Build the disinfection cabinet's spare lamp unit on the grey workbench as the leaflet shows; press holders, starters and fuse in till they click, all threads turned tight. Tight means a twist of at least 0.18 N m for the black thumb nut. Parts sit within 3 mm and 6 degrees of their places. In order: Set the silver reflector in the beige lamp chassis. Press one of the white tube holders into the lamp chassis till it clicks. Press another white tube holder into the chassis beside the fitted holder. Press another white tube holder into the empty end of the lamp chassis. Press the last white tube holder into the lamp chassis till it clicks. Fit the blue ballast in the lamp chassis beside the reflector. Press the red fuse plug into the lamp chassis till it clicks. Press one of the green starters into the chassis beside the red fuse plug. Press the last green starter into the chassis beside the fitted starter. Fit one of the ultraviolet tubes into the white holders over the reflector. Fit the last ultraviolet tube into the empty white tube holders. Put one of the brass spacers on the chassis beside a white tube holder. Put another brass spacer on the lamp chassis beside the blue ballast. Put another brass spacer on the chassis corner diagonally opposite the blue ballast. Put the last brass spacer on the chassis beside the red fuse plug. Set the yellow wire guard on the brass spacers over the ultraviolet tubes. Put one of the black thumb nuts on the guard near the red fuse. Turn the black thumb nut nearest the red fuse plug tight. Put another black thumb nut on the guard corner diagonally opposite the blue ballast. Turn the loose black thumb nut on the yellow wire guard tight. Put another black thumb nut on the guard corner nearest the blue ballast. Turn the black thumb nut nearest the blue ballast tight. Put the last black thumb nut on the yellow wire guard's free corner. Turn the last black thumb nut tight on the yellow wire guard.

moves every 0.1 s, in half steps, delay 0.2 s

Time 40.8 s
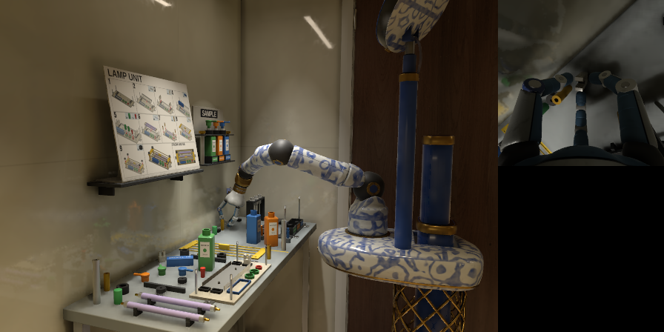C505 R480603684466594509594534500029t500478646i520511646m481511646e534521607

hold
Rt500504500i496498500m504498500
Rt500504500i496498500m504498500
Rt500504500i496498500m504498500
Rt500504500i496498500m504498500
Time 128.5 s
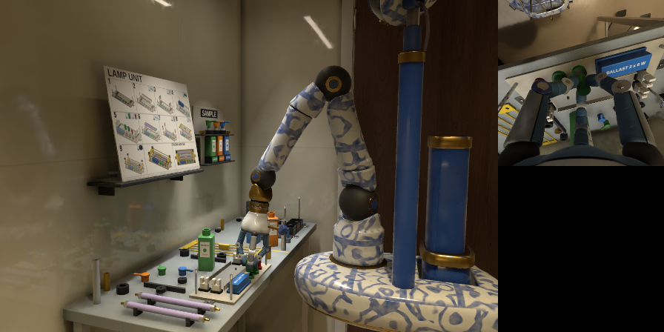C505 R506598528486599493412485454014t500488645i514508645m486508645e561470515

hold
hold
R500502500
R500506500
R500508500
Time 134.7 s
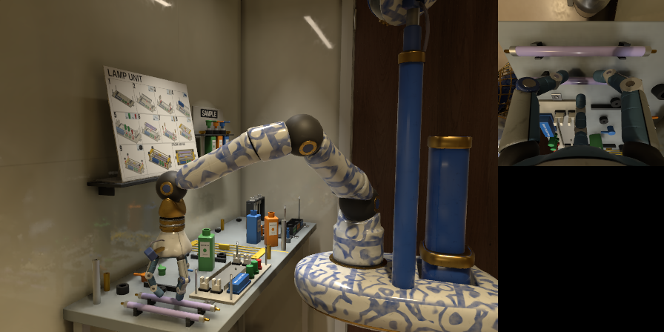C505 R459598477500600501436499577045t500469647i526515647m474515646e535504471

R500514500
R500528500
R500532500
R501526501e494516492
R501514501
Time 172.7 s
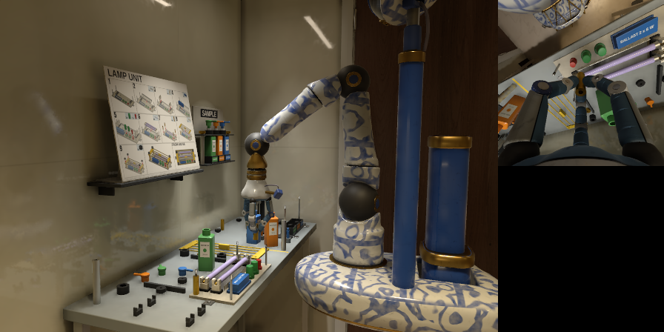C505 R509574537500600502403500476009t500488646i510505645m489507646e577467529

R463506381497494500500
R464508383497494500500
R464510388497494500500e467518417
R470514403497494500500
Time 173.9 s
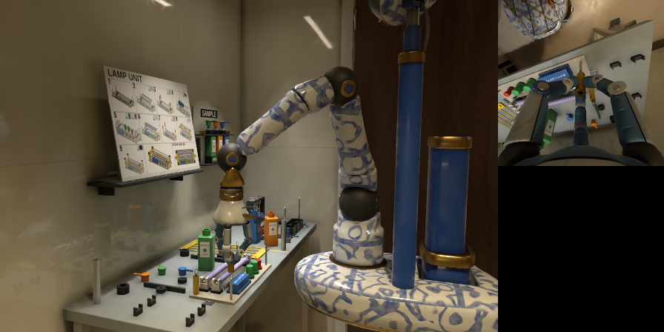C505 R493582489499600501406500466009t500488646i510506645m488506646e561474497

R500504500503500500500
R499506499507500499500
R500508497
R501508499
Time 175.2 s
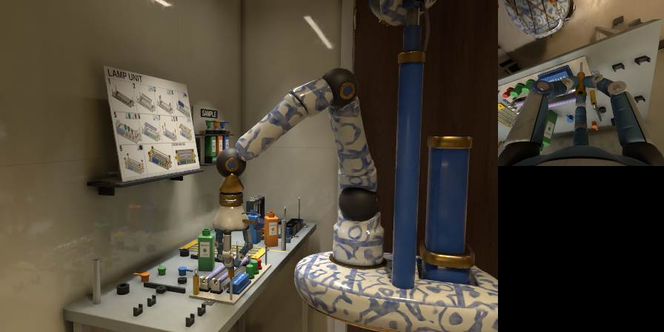C505 R493585489500600504406501466009t500488645i510506645m488506646e560475495

R500530500t499518489m525485481
R500534500
R500538500
R500536500
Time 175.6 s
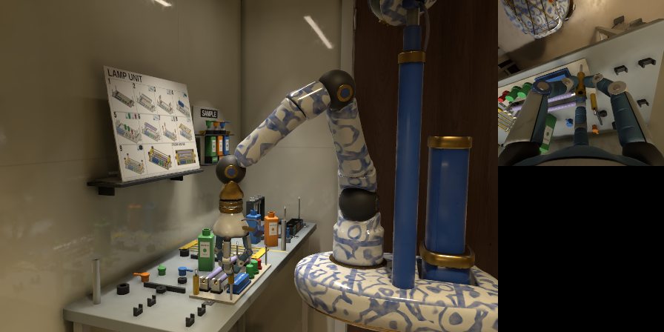C505 R493590489500600504406501466009t500488645i510506645m488506646e557477492

R500532500
R500524500
R500518500
R500510500
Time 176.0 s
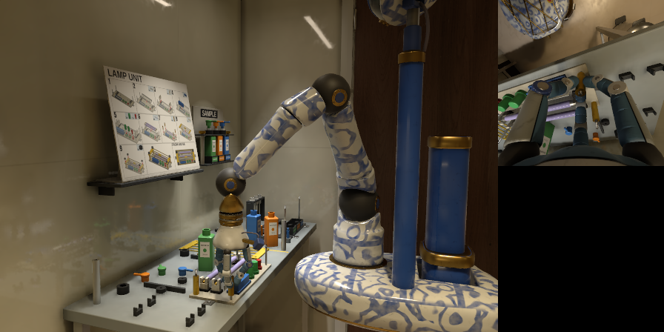C505 R493597489500600504406501466009t500488645i510506645m488506646e553479489

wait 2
Rt499514492i482492489m520489486
Rt500505498i494497497m507496496
Rt500499500i501500500m499500500
Rt500499500i501501500m499500500
Rt500498500i501501500m499501500
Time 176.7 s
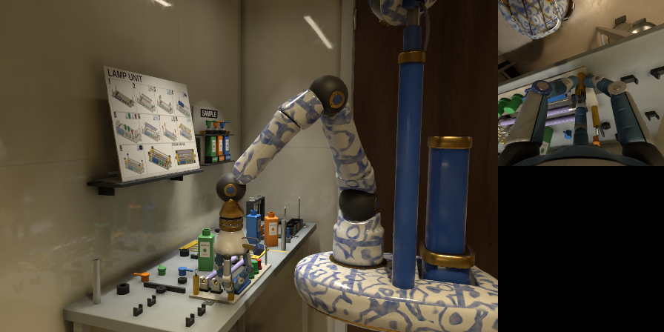C505 R493600489500600504406501466011t500487646i511506646m487507646e552480489

Rt500498500i502501500m499501500
Rt500495500i505503500m496502500
Rt500494500i506503500m496503500
Rt500496500m497502500
Ri503501501
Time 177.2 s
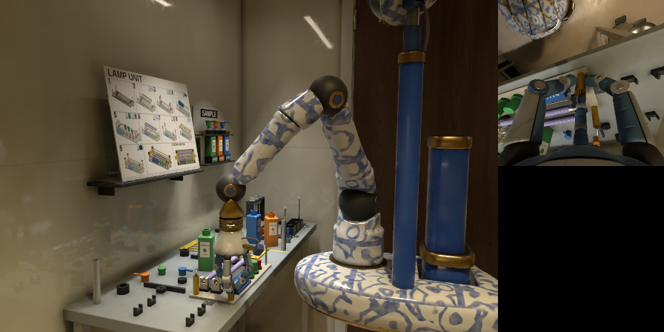C505 R493600489500600504406501466019t500483646i514508646m484508646e552480489

Rt500499501i501501501
R501496501
R501492501
R500484500
R499474501
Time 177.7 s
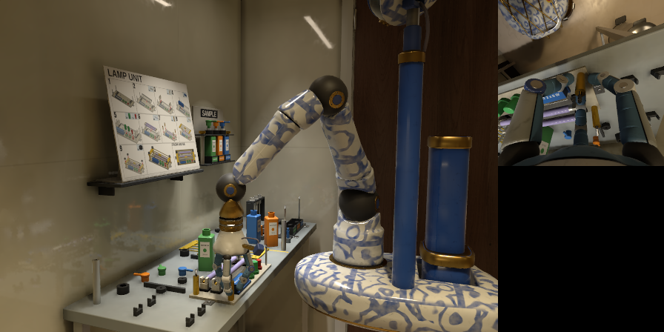C505 R493600489500600504406501466026t500479647i518511647m482510646e552480489

R500460503
R501446501500498500500e530480518
R506430506499494501500e537474531
R509422517497488500500
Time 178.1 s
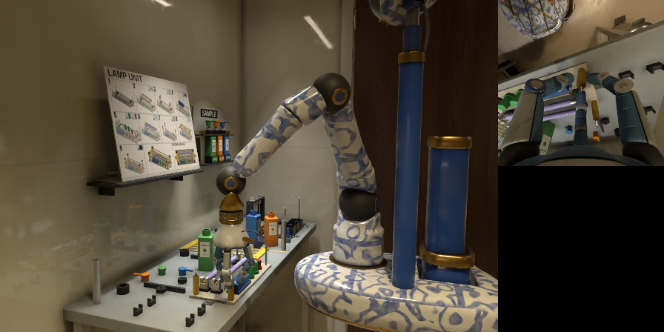C505 R493594489500600504406501466026t500479647i518511647m482510646e555478491

R516438547497476500500
R523462573497464500500
R527478578499462499500
R526484571500466497500
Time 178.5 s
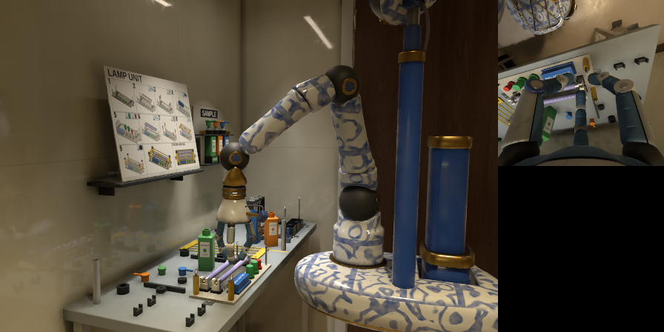C505 R495580493499600502410500457026t500479647i518511647m482510646e563472501

R519482552500478497500
R511478534501490499500
R507484516
hold
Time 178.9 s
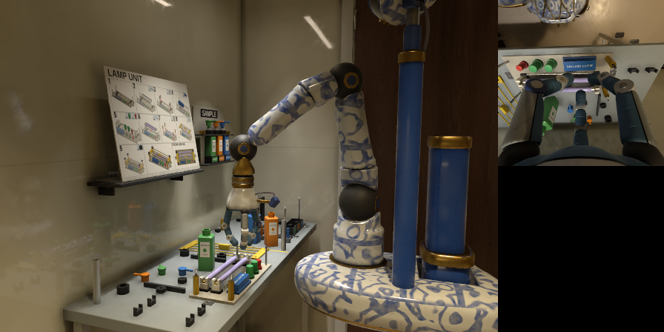C505 R500576508500600500422500438026t500479647i518511647m482510646e569468514

R500500500501500499500
hold
hold
B500496500
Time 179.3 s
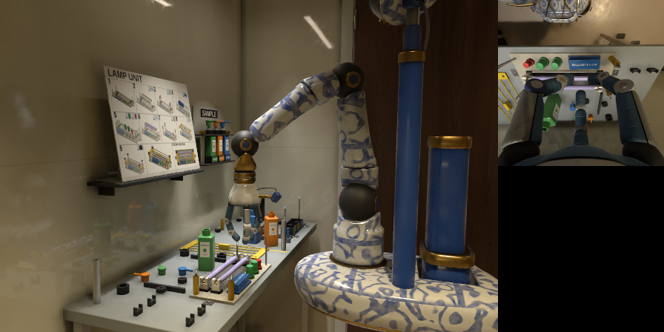C505 R501574510500600501423501436026t500479647i518511647m482510646e570468517

B500489500
B500480500
B500472500
B500464500
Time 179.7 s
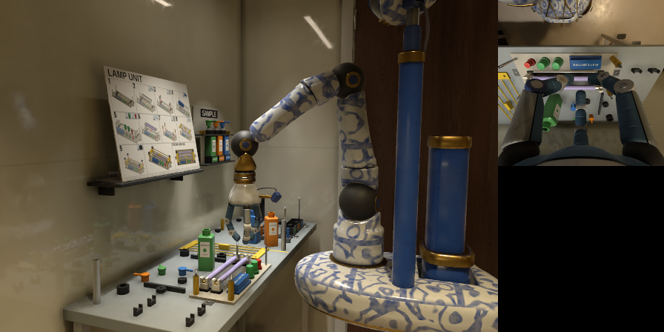C505 R502574511500600501423501436026t500479647i518511647m482510646e571468518

B500458500
B500452500
B500448500
B500444500
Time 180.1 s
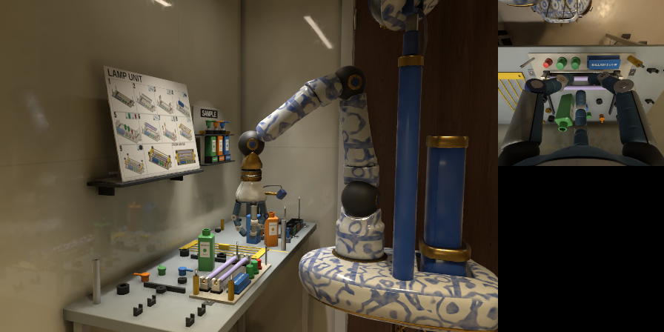C505 R507574525500600501423501437026t500479647i518511647m482510646e575468532

B500440500
B500438501
B500439501
B500439500
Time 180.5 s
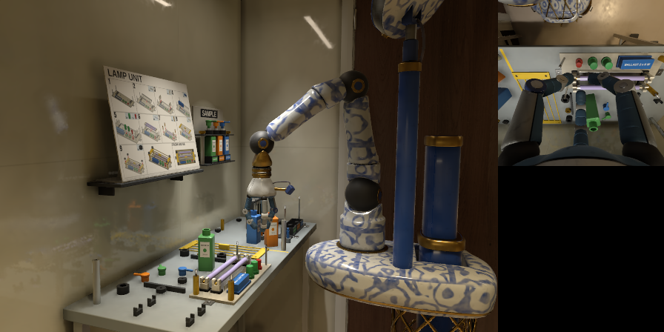C505 R515574547500600501423501437026t500479647i518511647m482510646e584468553

B500441500
B500445500
B500449500
B500454500
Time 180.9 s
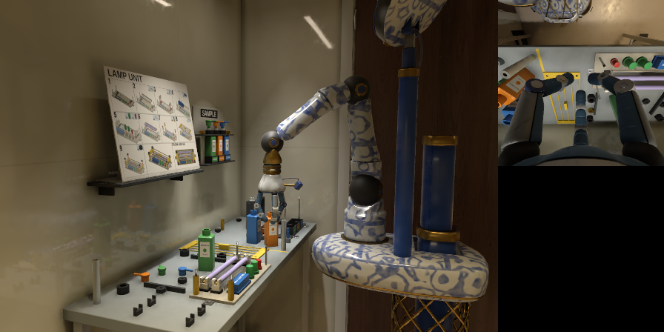C505 R524574571500600501423501436026t500479647i518511647m482510646e593468577

B500460500
B500466500
B500474500
B500482500
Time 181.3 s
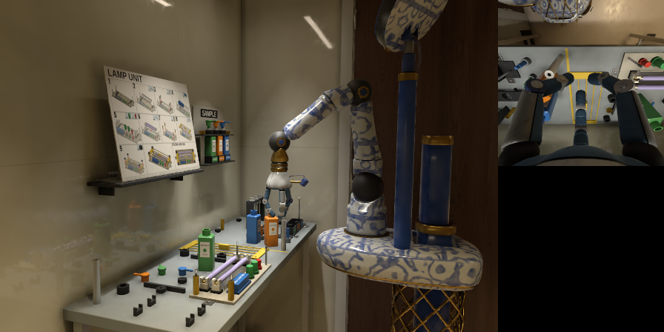C505 R531574590500600501423501436026t500479647i518511647m482510646e599468596

B500490500
hold
hold
hold
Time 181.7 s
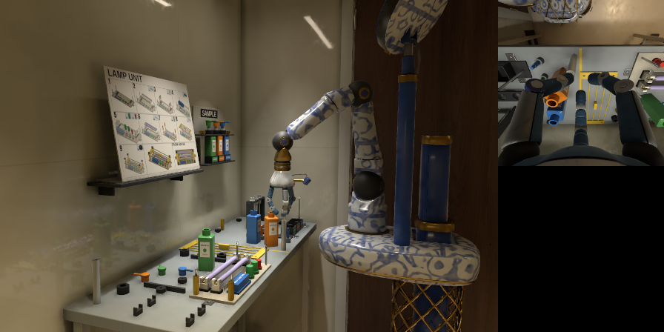C505 R534574597500600501423501436026t500479647i518511647m482510646e602468604

R496498521501504501500t500499500i502501500m498501500
R490496544503510500500
R485490567506518500500
R482486581508524503500
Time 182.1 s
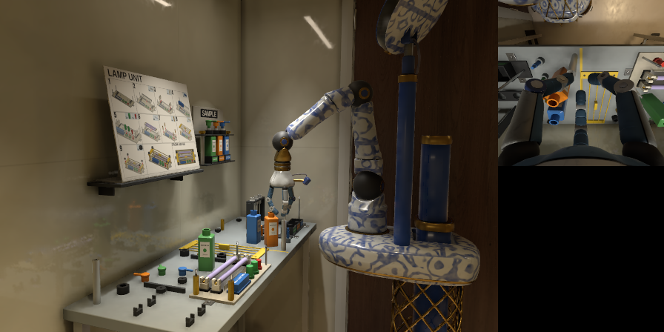C505 R533574599500600501422501437026t500479647i518511647m482510646e602468604

R478490599510528501500
R472496613508530500500
R464508616508526497500
R459518615507522496500
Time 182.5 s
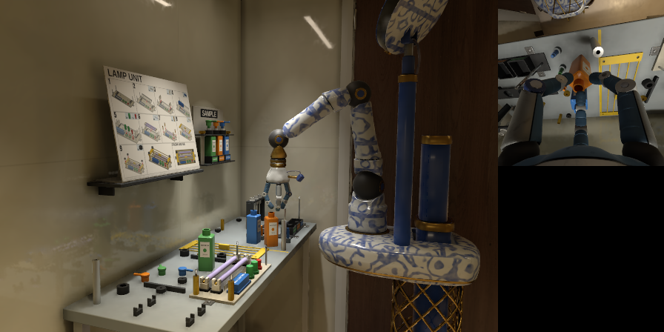C505 R530571615500600506413503450029t500478647i520512647m480511646e600468604

R455526613507518496500
R451532612506514497500
R448534609506512497500
R445536609504512499500e398560526
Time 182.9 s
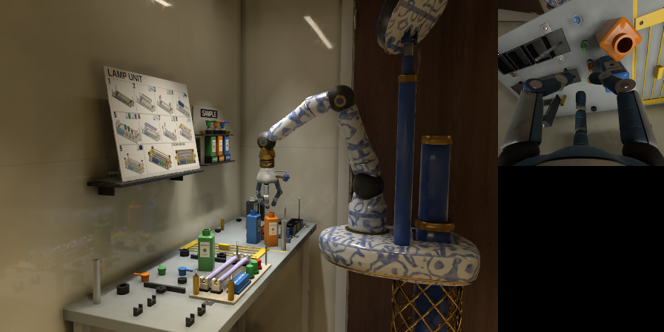C505 R522574640504599510406508466029t500478647i520512647m480511646e583474599

R444538605504512501500
R445538601506510503500
R451538589504508504500
R461538574504508504500
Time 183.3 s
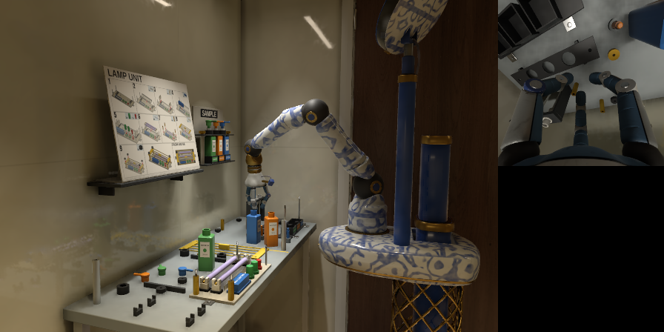C505 R511582662508599512404511475029t500478647i520512647m480511646e561486605

R475538548
R485538524
R493524510
hold
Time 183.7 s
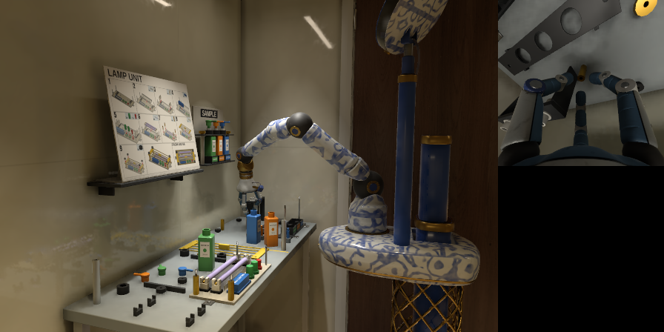C505 R503590678508599514402510481029t500478647i520512647m480511646e550497614

hold
hold
hold
R500512500
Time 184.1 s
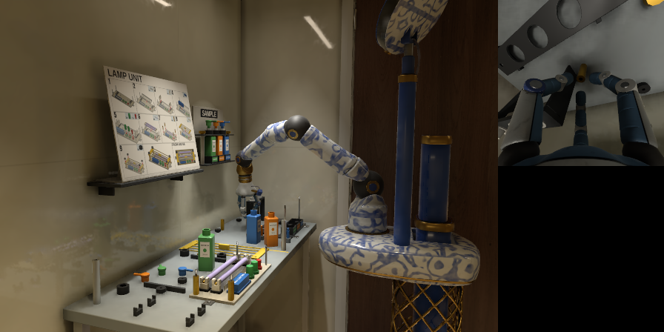C505 R502593679507599514402509480029t500478647i520512647m480511646e549498615

R500526503
R500532503500502500500
R500530503
R501526501
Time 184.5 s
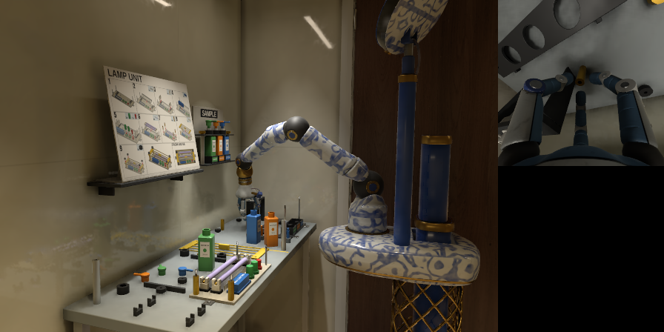C505 R502597680507599514402509480029t500478647i520512647m480511646e548499616

R501520501
hold
R500504500
R500500500
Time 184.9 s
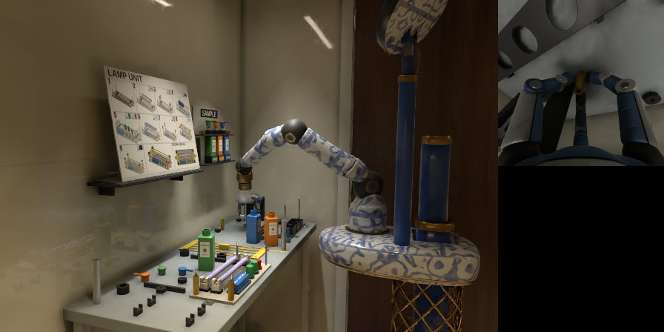C505 R502602680507599514402509481029t500478647i520512647m480511646e546502617

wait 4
R501498501
hold
hold
hold
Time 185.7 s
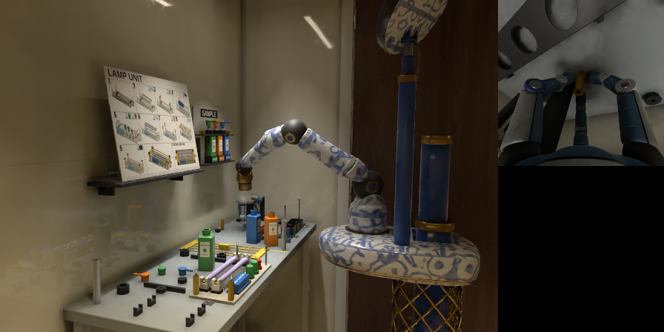C505 R502602680507599514402509481029t500478647i520512647m480511646e546502617

Rt500506500i496497500m504498500
hold
Rt500506500i495497500
Rt500506500i495497500m504498500
Rt500506500i495497500m504498500
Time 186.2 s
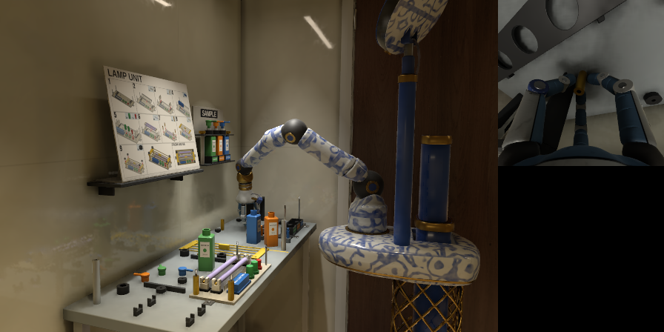C505 R502602680507599514402509481021t500483647i517510647m483510646e546502617

Rt500506500i495497500
Ri495497499m504498500
Rt500506497i493496496m506497497
Rt500513492i484491489m516491490
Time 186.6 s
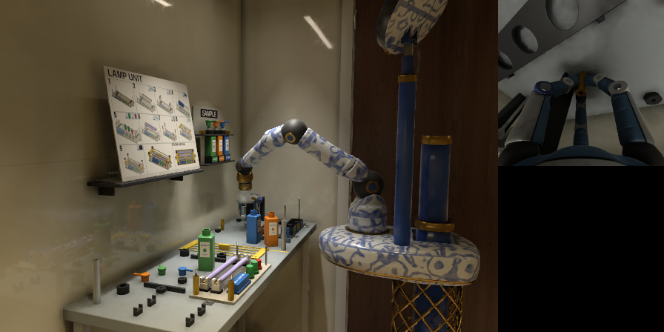C505 R503601680507599514402509481013t500488648i513507648m486508647e546502617

Rt500520487i476486482m525486482
R500498500t500520487i475486481m526485481
R500496500i476487482
R500492500i476487483
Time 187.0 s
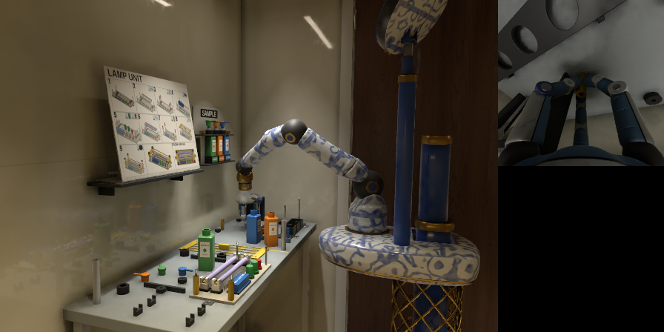C505 R502602680507599514402509481009t500491646i511506646m487508646e546502617

R500490500t500518489e500498492
R500486500
R499486499
R500488500
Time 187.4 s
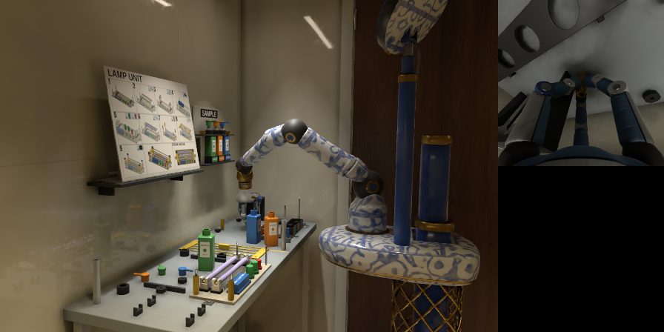C505 R502600680507599514402509481008t500491646i510506645m487508646e547501616

hold
hold
hold
R500480492500498500500i476488483m526484480
R500462480501496501500
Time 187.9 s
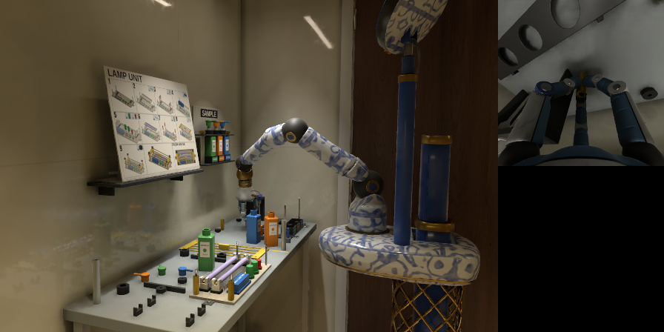C505 R502598680507599514402509481008t500491646i510506645m487508646e547501616

R498450459501492501500
R497448438501490501500i476489483m525484481
R497446418501486501500
R497444404501482504500e551456443
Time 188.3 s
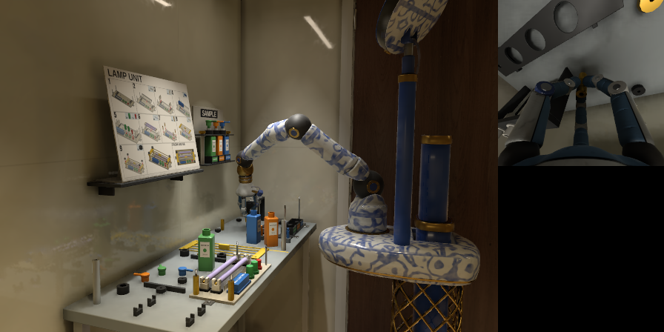C505 R502592676505599515403509478008t500491646i510506645m487508646e550496612

R495446397500478503500e554458443
R497448393501476501500e556462449
R497454390500474500500e555466459
R497462387499470499500t499518489i477488484m527486481e551472466
